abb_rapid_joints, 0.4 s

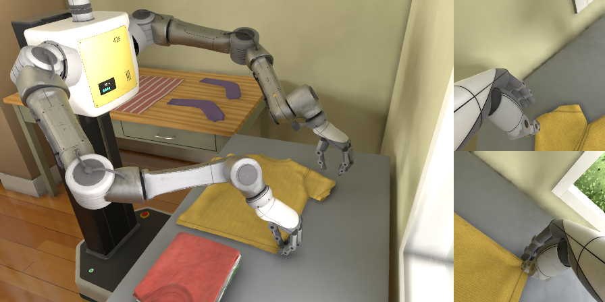R joints 51 37 -53 77 37 -62 48, 788 -219 26, -5 0 -100, 100 4 -5, 0, tips 18 46 133, 25 59 135, 6 58 134, -11 54 131. L joints 78 29 -92 65 55 -48 70, 846 89 75, 0 0 -100, -100 2 0, 33, tips 15 -26 134, 25 -75 136, 6 -75 135, -11 -76 131. Torso joints 705. Base. Camera 964 -834 700, -39 76 -53, 90 43 -5
T_ROB_R: MoveAbsJ [50.9,36.7,-53.5,77.5,37.0,-62.5,47.9], vmax, fine, tool0;
T_ROB_R: g_MoveTo 0.0;
T_ROB_R: Set_thumb [17.9,45.7,133.0];
T_ROB_R: Set_index [24.6,59.1,135.1];
T_ROB_R: Set_middle [6.5,57.9,134.5];
T_ROB_R: Set_ring [-11.0,53.8,131.2];
T_ROB_L: MoveAbsJ [78.3,29.2,-91.6,64.7,54.6,-48.3,70.4], vmax, fine, tool0;
T_ROB_L: g_MoveTo 32.7;
T_ROB_L: Set_thumb [14.6,-26.4,134.5];
T_ROB_L: Set_index [24.8,-75.2,135.7];
T_ROB_L: Set_middle [6.4,-75.4,135.3];
T_ROB_L: Set_ring [-11.3,-75.9,131.4];
Set_torso [705.3];
Set_base [0.0,0.0,0.0];

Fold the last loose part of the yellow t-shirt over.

T_ROB_R: Set_thumb [18.9,56.2,129.3];
T_ROB_R: Set_index [23.2,51.3,132.1];
T_ROB_R: Set_middle [6.0,56.3,132.9];
T_ROB_L: MoveAbsJ [78.0,28.3,-91.8,63.1,53.7,-48.0,70.9], vmax, fine, tool0;
T_ROB_L: Set_thumb [14.6,-26.3,134.5];
T_ROB_L: Set_index [24.9,-75.1,135.7];
T_ROB_L: Set_middle [6.4,-75.3,135.4];
T_ROB_L: Set_ring [-11.3,-75.8,131.5];
